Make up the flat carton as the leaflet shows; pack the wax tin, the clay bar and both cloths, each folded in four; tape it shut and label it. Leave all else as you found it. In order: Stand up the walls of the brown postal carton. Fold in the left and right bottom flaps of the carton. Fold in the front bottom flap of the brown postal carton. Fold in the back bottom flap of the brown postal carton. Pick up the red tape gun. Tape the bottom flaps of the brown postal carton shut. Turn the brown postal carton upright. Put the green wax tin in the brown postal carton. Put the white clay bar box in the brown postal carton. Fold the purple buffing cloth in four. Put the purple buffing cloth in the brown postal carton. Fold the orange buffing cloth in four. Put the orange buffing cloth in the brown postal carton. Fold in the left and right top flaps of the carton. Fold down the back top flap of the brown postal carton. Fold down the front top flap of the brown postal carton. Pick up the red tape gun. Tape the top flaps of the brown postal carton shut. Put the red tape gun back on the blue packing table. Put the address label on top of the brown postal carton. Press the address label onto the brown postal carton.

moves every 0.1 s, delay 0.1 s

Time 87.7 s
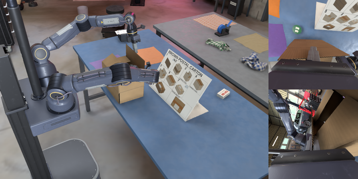C538 R486717575420523555541588523003e489664491 L508707616518597486546479414000e420662635

L488498494
L487498494
L486499492
L486500492
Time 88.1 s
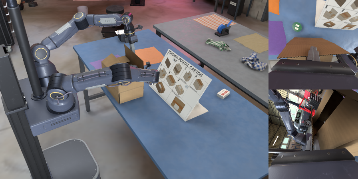C538 R486717575419523554540589523003e489665491 L503707614518597486547479414000e417661638

L485502492
L485504492
L485506492
L485507492
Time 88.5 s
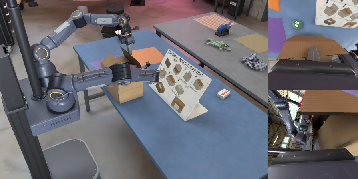C538 R485718575418523553540589523003e489665492 L498708611519597486547479414000e413659641

L485509492
L486510493
L488512494
L489513494
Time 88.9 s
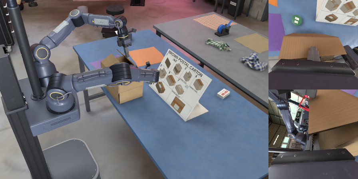C538 R485718575418523553540589523003e489665492 L494711608519597486546479414000e410658644

L489514494
L490515495
L491516496
L493517497
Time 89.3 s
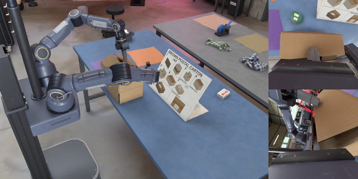C538 R485718575418523553540589523003e489665492 L491716606519597486546478414000e408659646

L494518497
L495515498
L496509499
hold
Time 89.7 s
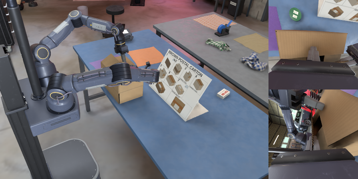C538 R485718575418523553540589523003e489665492 L489722606519597486546478414000e407661648

hold
R501499501501503500510
R501499501501503499512
R501498501
R500498501501502499511 L498502500
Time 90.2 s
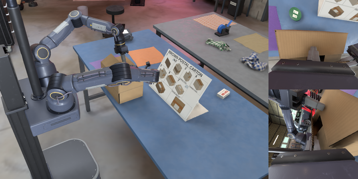C538 R485717575419524553541588523011e489665492 L489722606518597486546478414000e407661648

R499498500501501499500
R500498499502501498507
R506496494502500497500
R513493489502500497500
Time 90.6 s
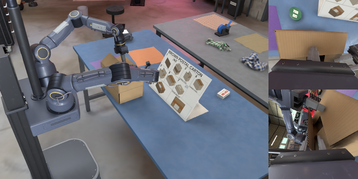C538 R486717575420524555543587524030e488664490 L489722606518597485546478414000e407662648

R518491486502500497500
R519491485501500497500
R519491485501500498500
R519491485501500498500
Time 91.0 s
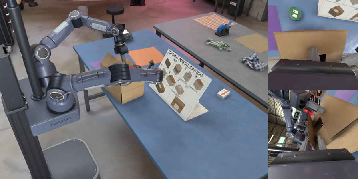C538 R492714570421526556547584526030e488663488 L489722605518597485546478414000e407662648

R518491485501500498500
R517491486501500498500
R510494491
hold
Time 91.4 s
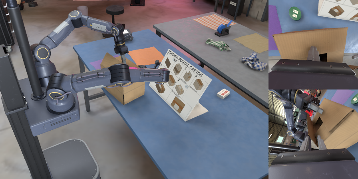C538 R501711563422528556549583527030e488663487 L489722605518597485546478414000e407662648

hold
hold
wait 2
R498499501
hold
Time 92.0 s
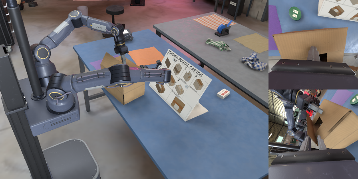C538 R502710563422528556549583527030e488664487 L489722605518597485546478414000e407662648

hold
hold
R500495500495504498493
R501490500490509497485
R501486500487511497500
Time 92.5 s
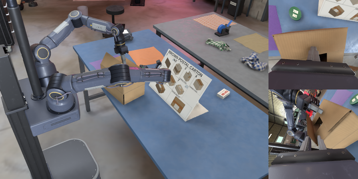C538 R502710563423530557550583525030e487662487 L489722605518597485546479414000e407662648

R501487500487511497486
R502487500488511497500
R502487499487511496493
R502488499487511496500
